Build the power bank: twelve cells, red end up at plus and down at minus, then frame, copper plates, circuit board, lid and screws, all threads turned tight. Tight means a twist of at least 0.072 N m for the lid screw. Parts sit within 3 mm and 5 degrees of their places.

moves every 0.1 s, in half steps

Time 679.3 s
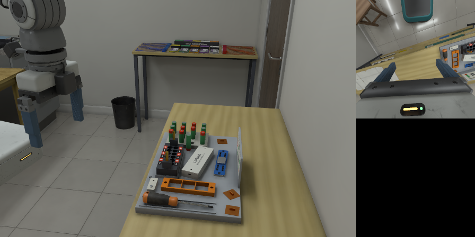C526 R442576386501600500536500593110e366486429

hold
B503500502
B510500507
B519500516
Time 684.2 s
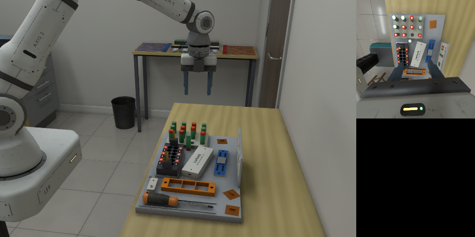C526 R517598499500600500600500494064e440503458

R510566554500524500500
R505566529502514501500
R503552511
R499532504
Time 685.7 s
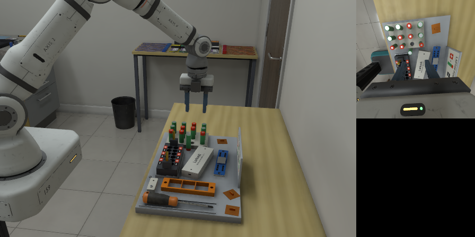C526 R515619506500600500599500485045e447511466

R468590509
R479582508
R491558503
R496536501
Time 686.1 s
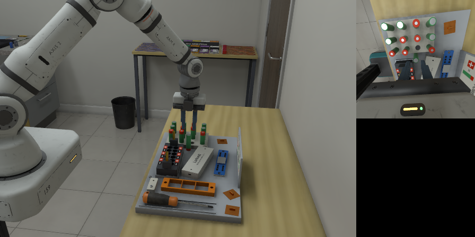C526 R510636508500600500599500485028e451516470

R498516499
hold
hold
hold
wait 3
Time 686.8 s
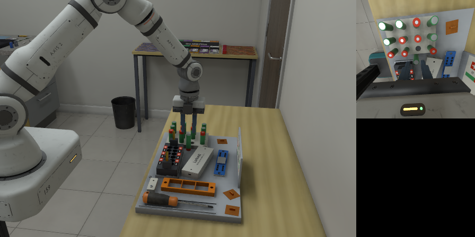C526 R510638508500600500599500485028e452517471

R503508499500498500500
R503516499
R503520499
R500516500
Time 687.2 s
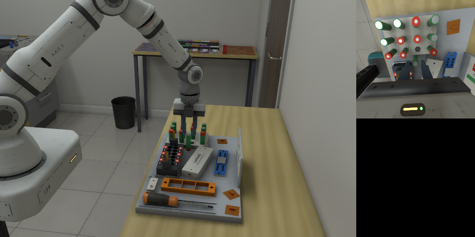C526 R510641508500600500599500486028e453519471

R500510500
hold
hold
R500498500498500499486
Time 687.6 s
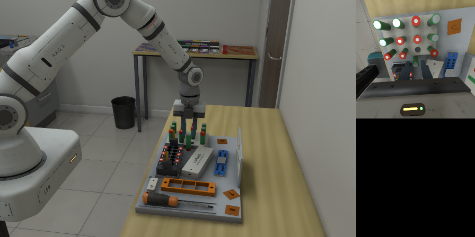C526 R510642508500600500599500486028e453520472

hold
R498500499500500500500
hold
R500498500
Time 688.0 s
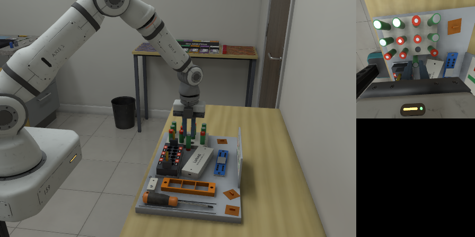C526 R510642507500600500599500486017e453519472

R500486500
R499470497
R492444487
R484428472
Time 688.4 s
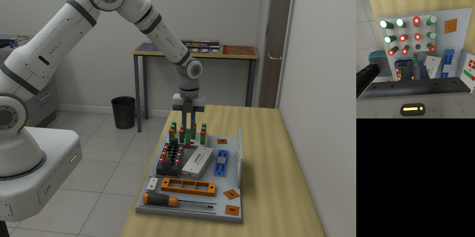C526 R509634506500600500599500486017e451516470

R472432449
R460452428
R454480416
R451498411
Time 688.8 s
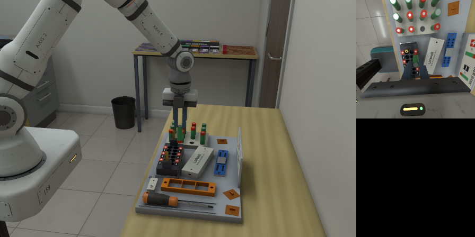C526 R500626491500600500599500486017e442504460

R451508411
R454510414
R459514426
R467516441
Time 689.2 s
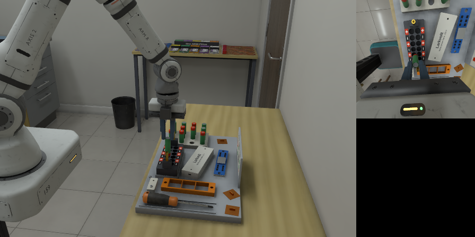C526 R491628474500600500599500486017e437499452

R480518464
R492518485
R499512497
hold
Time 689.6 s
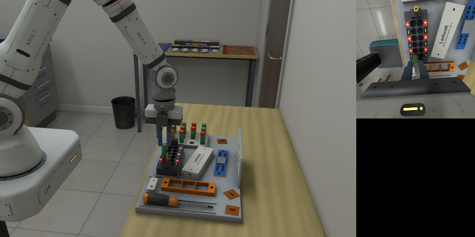C526 R489631471500600500599500486017e438499450

R500500500
hold
hold
R501502498
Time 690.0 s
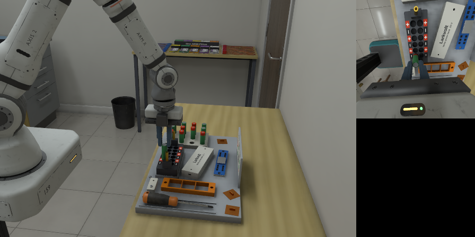C526 R489632471500600500599500486017e438499450

R501506496
R503508497
R503510499
R500510500
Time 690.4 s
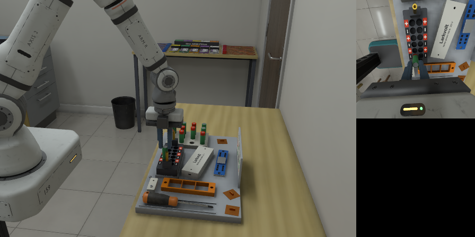C526 R490633470500600500599500486017e439500451

R498514499
R498522499
R500530500
R500528500
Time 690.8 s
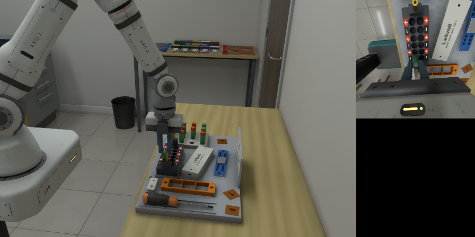C526 R490639470500600500599500486017e442502452

R500522500500500500510
hold
R498504499
hold
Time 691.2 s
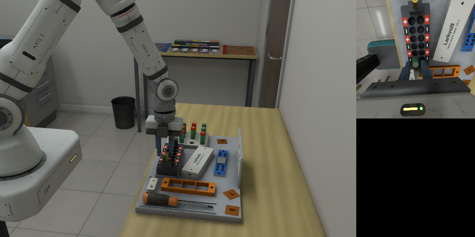C526 R490641470500600500599500486027e444503453

R500500500
hold
hold
hold
hold
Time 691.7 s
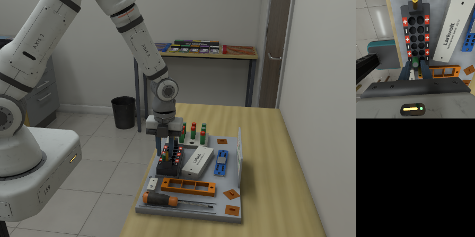C526 R490641470500600500599500486027e444503453

R499486502
R499472508
R503458530
R506456559
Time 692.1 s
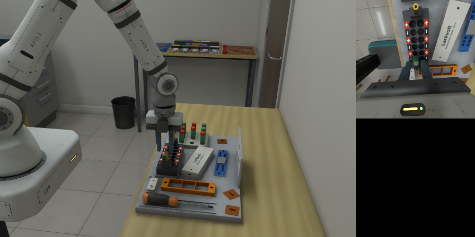C526 R490636473500600500599500486027e441501453

R507470582
R507490597
R507500601
R509502604
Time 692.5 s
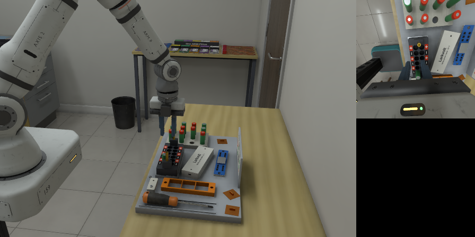C526 R492632492500600500599500486027e440503461

R509500602
R509500602
R507500601
R507504597
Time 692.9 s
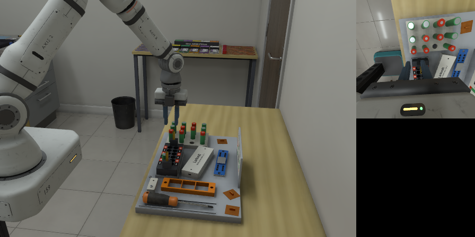C526 R494632513500600500599500486027e441509472

R506518578
R506532554
R503532528
R501524511
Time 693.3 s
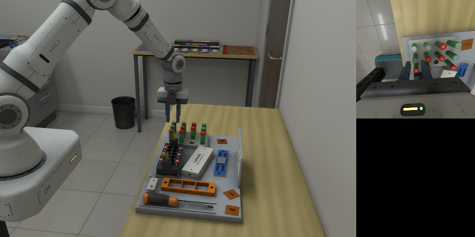C526 R495637526500600500599500486027e444517480

R498512499
hold
R500500500
hold
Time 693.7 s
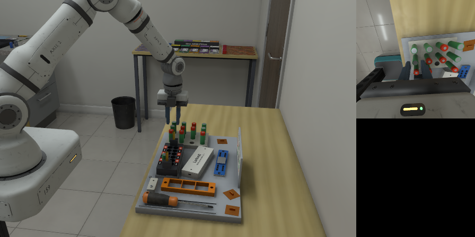C526 R495639526500600500599500486027e444517481

R500500500
hold
hold
R498506499
R498514499
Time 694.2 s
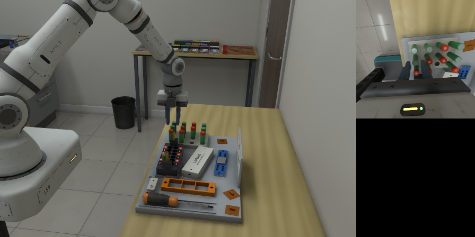C526 R495640526500600500599500486027e444517481

R498518499
R500514500
R500508500
hold
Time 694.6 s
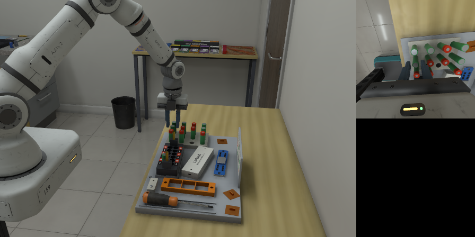C526 R495642526500600500599500486027e445519482

hold
R500500500501500498487
hold
hold
hold
